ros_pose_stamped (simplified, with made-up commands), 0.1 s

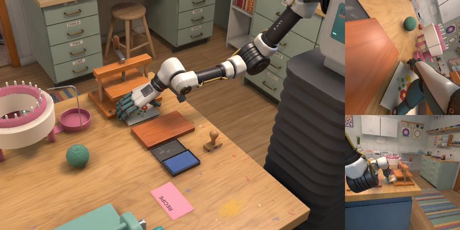R 505 -456 12, 2 -37 -93, 100 1 2, 96, tips 16 -37 107, 21 130 107, 4 130 108, -13 131 104, -31 125 84. Camera 1086 591 946, -45 -64 -62, -83 56 2
pose: {position: {x: 0.5048, y: -0.4562, z: 0.0115}, orientation: {x: 0.694, y: 0.695, z: -0.126, w: 0.139}}
gripper: {position: 0.0960}
thumb: {thumb_x: 0.0155, thumb_y: -0.0366, thumb_z: 0.1067}
index: {index_x: 0.0209, index_y: 0.1299, index_z: 0.1070}
middle: {middle_x: 0.0043, middle_y: 0.1302, middle_z: 0.1085}
ring: {ring_x: -0.0126, ring_y: 0.1309, ring_z: 0.1044}
little: {little_x: -0.0308, little_y: 0.1248, little_z: 0.0835}

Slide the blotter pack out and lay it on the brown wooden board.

pose: {position: {x: 0.5047, y: -0.4564, z: 0.0115}, orientation: {x: 0.694, y: 0.695, z: -0.126, w: 0.139}}
thumb: {thumb_x: 0.0155, thumb_y: -0.0247, thumb_z: 0.1156}
index: {index_x: 0.0209, index_y: 0.1168, index_z: 0.1174}
middle: {middle_x: 0.0043, middle_y: 0.1177, middle_z: 0.1189}
ring: {ring_x: -0.0126, ring_y: 0.1184, ring_z: 0.1148}
little: {little_x: -0.0279, little_y: 0.1159, little_z: 0.0933}
